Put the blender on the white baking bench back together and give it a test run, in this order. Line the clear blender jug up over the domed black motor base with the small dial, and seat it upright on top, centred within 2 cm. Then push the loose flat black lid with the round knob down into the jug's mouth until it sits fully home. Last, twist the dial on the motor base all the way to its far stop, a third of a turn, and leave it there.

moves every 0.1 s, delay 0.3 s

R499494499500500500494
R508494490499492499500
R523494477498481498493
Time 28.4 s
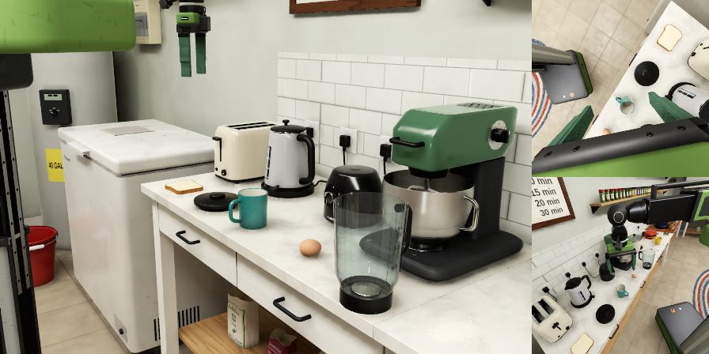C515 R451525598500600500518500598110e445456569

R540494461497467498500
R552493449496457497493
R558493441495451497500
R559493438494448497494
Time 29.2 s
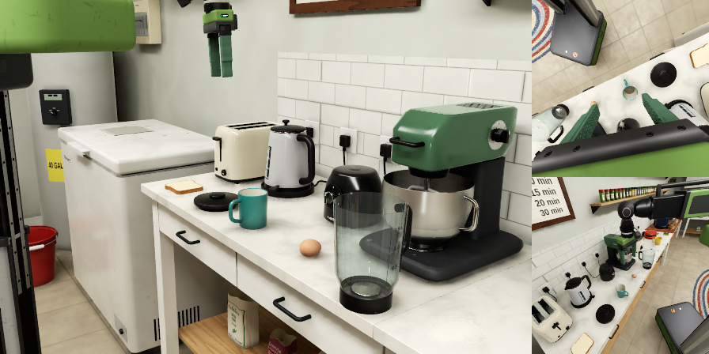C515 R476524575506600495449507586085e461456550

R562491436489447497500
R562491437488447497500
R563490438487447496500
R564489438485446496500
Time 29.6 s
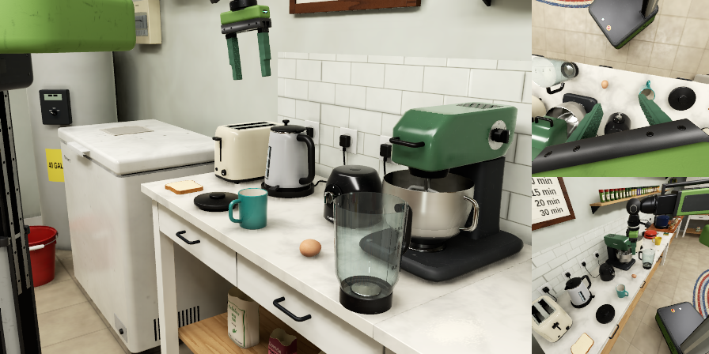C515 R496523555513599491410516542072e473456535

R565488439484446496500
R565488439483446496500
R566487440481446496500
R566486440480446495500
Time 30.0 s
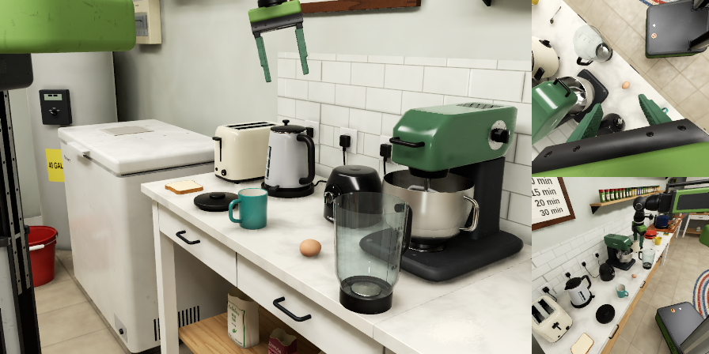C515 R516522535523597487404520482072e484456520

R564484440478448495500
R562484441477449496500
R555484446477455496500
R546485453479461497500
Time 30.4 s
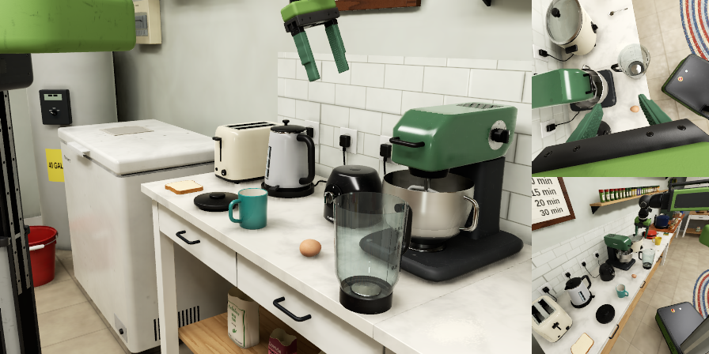C515 R537519517535593485432514428072e494456506

R532488466484472497500
R518491480
hold
hold
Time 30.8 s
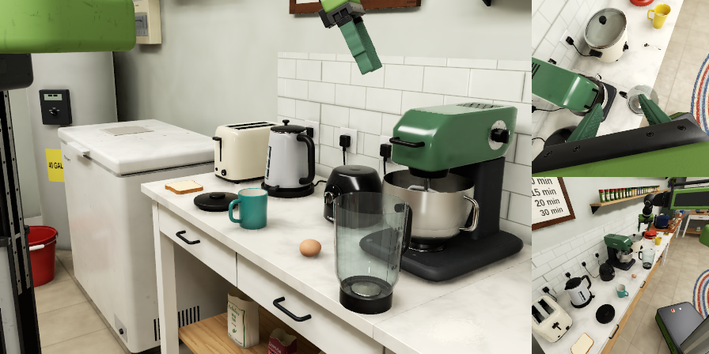C515 R553515501545588483471496404072e501456494

hold
hold
hold
hold
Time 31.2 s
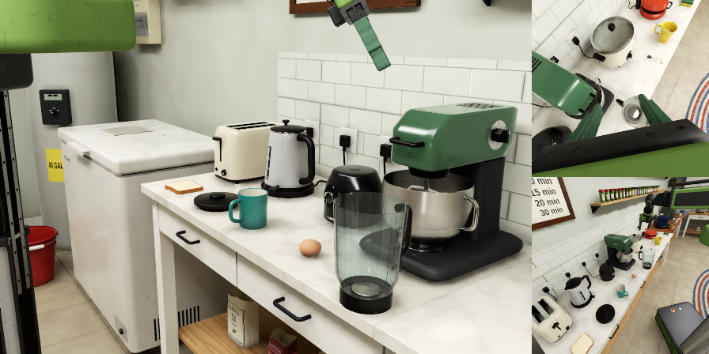C515 R555515500547586482477493403072e502456493

R499499499
R499502499e505505515
R499508499e505511515
R499515499e505518515
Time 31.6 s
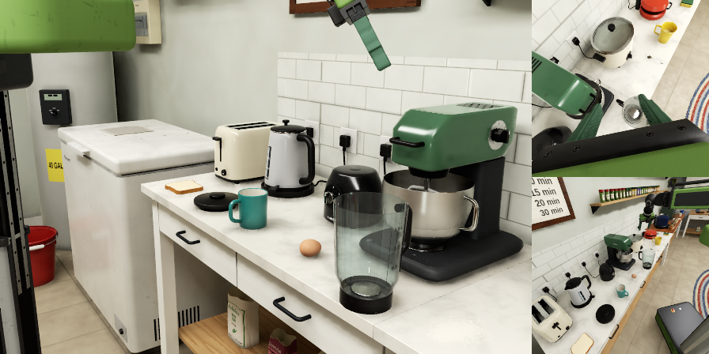C515 R555515500547586482477493403072e502456493

R499522499e506524514
R499528499e507528514
R499534499e509530513
R499534499e509530513
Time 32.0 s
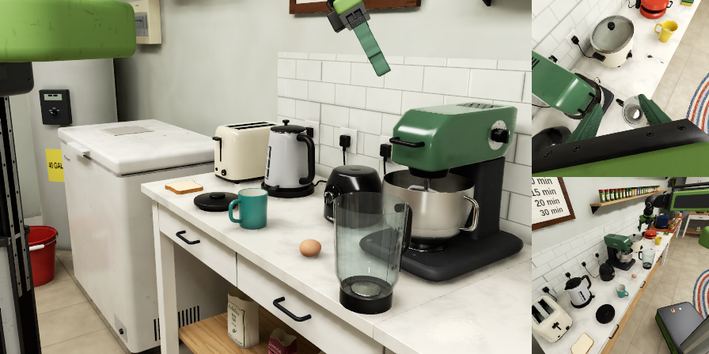C515 R555519500547586482477493403072e502461493

R499534498e508530513
R499532498e506530514
R499532499e506530514
R499532499e505530514
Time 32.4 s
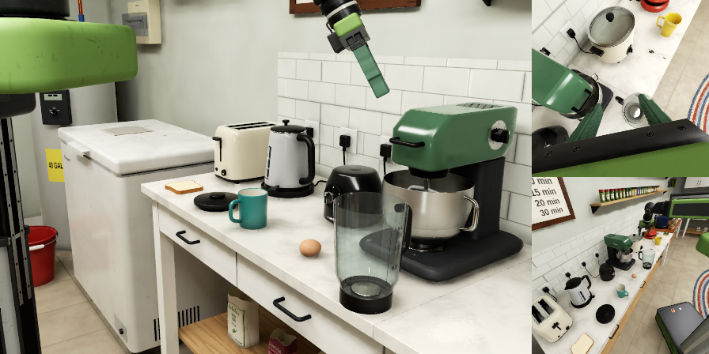C515 R555530500546587483477493403072e503471493

R499532499e505530514
R499532499e505530514
R499531499e505530514
R499532499e505530514
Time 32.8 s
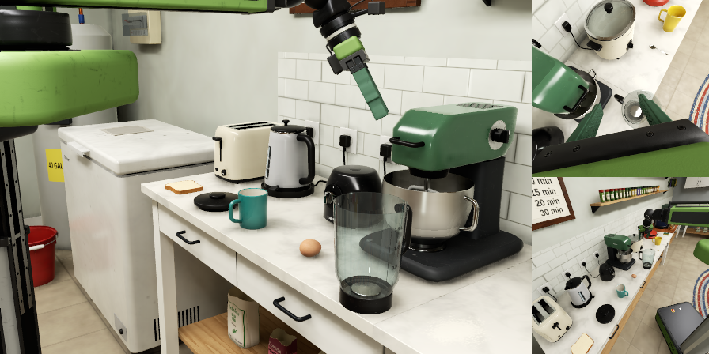C515 R555540500546587483477493403072e503481493

R499531499e505530514
R499532499e505530513
R499532499e505530513
R499531499e505530513
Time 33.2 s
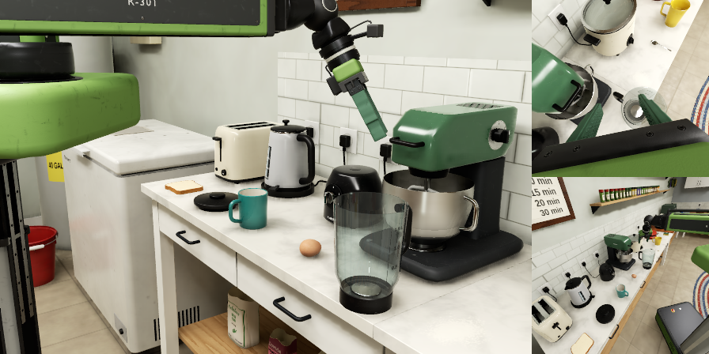C515 R555550500546587483477493403072e503491493

R499532499e505530513
R499531499e504530513
R499529499e503530513
R499525499e501530514
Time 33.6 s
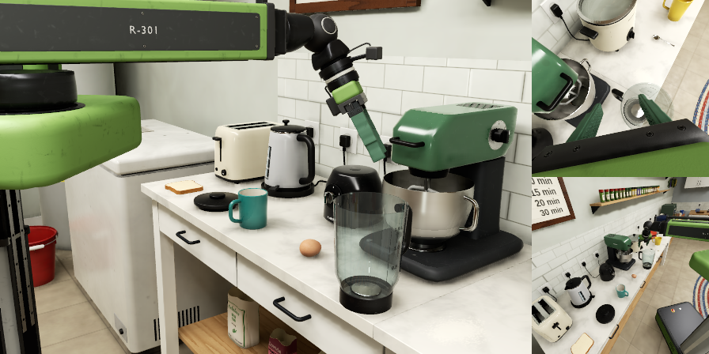C515 R555560500546587483477493403072e503501493

R499518499e501523513
R499510499e502514513
hold
hold
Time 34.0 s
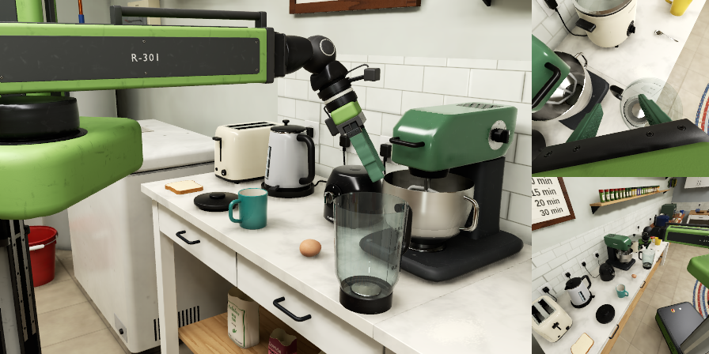C515 R555569500547586482477493403072e502510494

hold
hold
R499500499
R499506499e504509512
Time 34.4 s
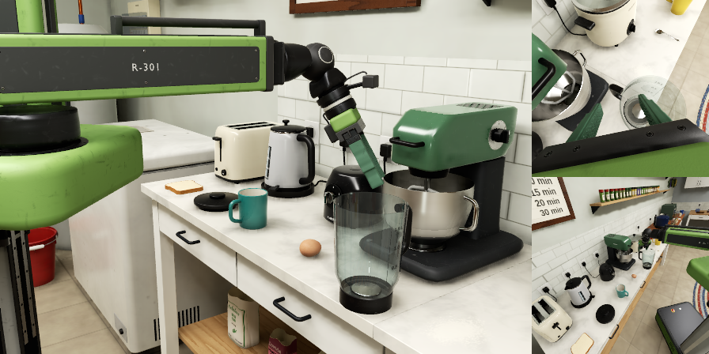C515 R555570500547586482477493403072e502512494

R499516499e505517512
R499525499e506525512
R499532499e507529511
R499535499e508531511
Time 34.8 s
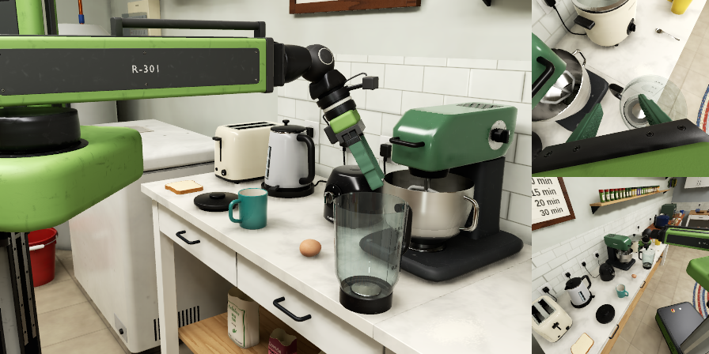C515 R555572500547586482477493403072e502514494

R499533499e507530511
R499529499e503530512
R499520499e500525513
hold
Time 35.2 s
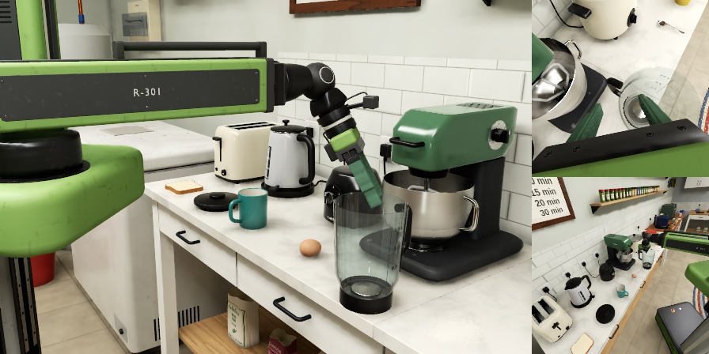C515 R555583500546587483477493403072e503523493

hold
hold
hold
R500497497500500500474
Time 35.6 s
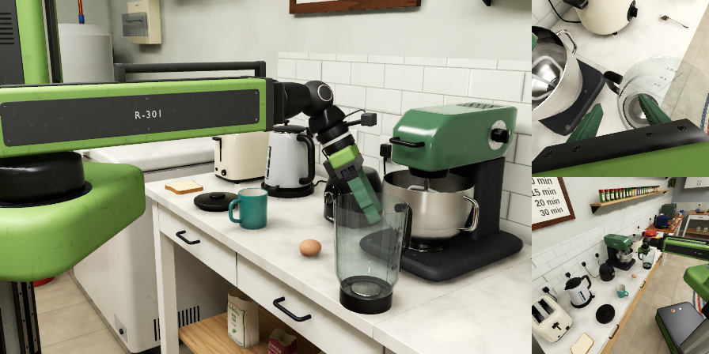C515 R555588499547586482477493403072e502530494

R500498495501500500460
R500498495501500500460
R500498497501500500460
R500497498500500500464
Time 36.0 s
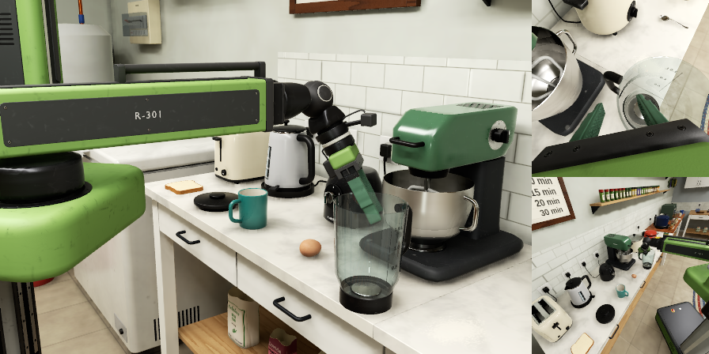C515 R556588499547586482477493403050e502530493

hold
hold
hold
hold
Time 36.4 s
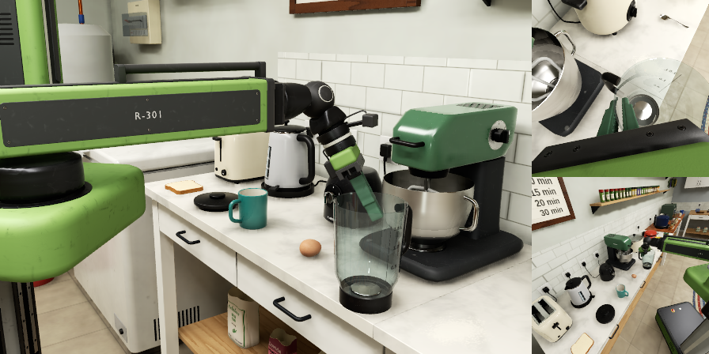C515 R556588499547587483477494403009e502530493

R499496499
R499491499e504494514
R499485499e504488514
R498476498e504480514
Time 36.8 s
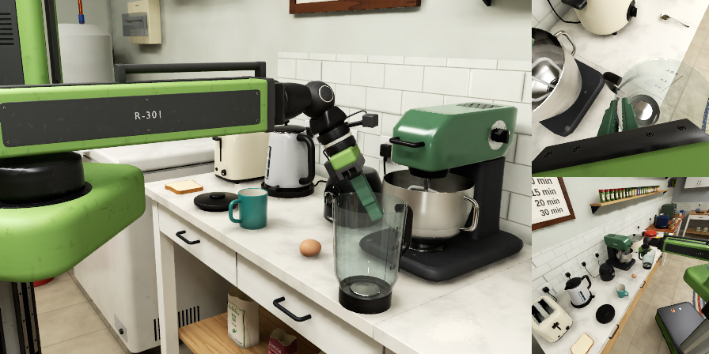C515 R556588499547587483477494403009e502530492

R498468498e502475515
R498460499498500500500e499471516
R498457499e498470517
R498459499e500470516
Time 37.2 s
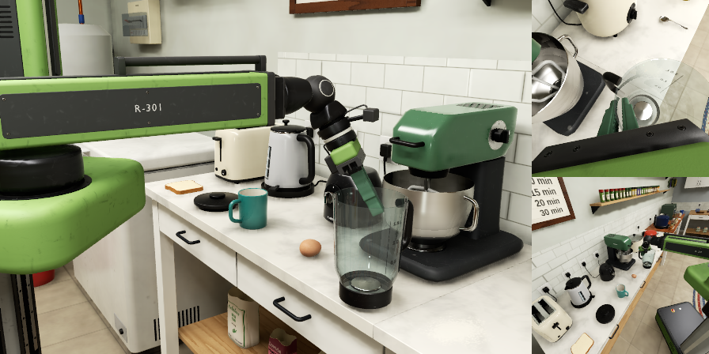C515 R556584498547587484477494403009e502525492

R498460499e502470515
R499462499499500503500e504470514
R498461499e503470514
R498462499e504470514
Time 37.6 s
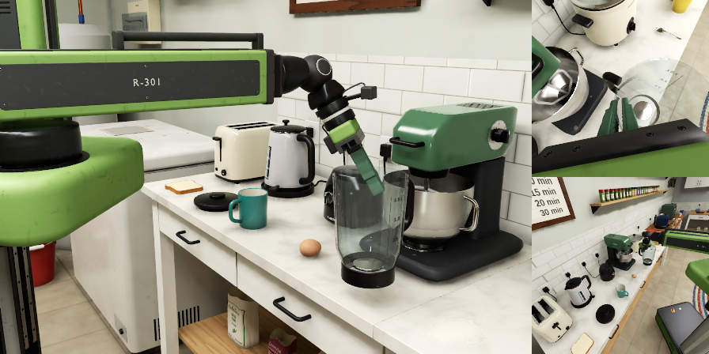C515 R556573499549585482476494403009e501515493

R498461498e503470513
R498461498e503470513
R498461498e503470513
R498461499e503470514
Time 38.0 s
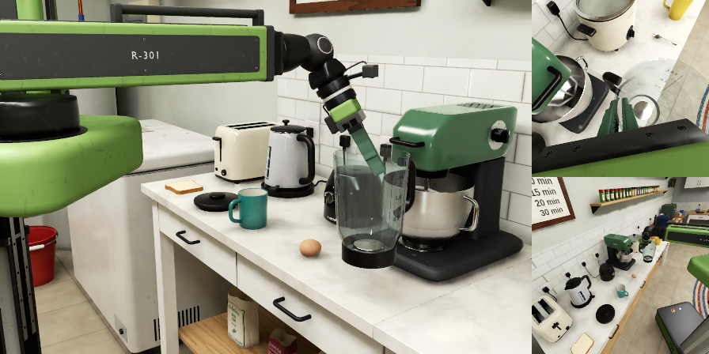C515 R556563499549585482476493403009e501505493

R498461499e503470514
R499464499e505470513
R499470499e508472513
R499478498
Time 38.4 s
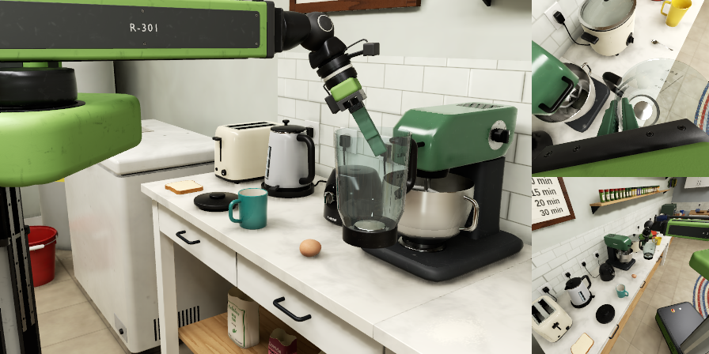C515 R556553499549585482477493403009e501495493

hold
hold
R498496499
hold
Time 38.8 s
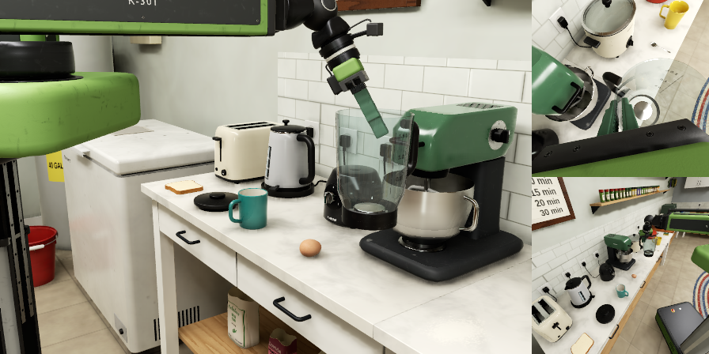C515 R556546499547587483477493403009e502487492

hold
R490496509499498500500
R481496521499495500500
R469496536499491500500
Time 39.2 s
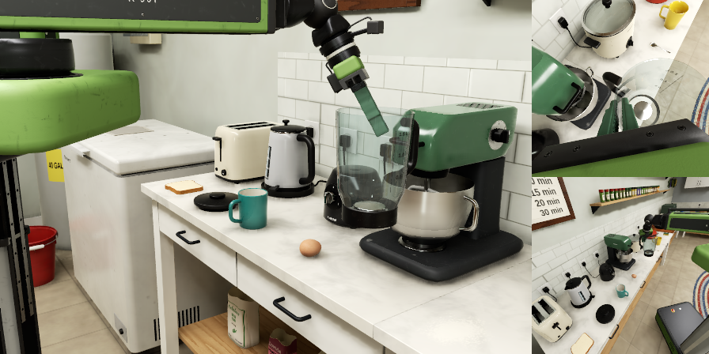C515 R556546499547587483477493403009e502487492

R462496546499488500500
R460497553499486500500
R461497557499484501500
R466497560499483501500
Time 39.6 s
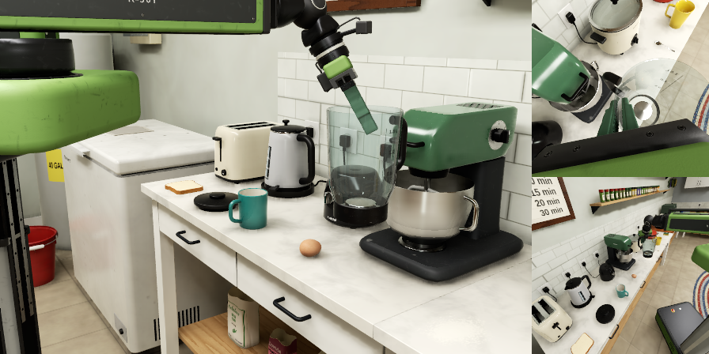C515 R549545508549586486484493402009e496487498

R473497563499482501500
R485496567499482500500
R496496572499482500500
R504496573499482500500
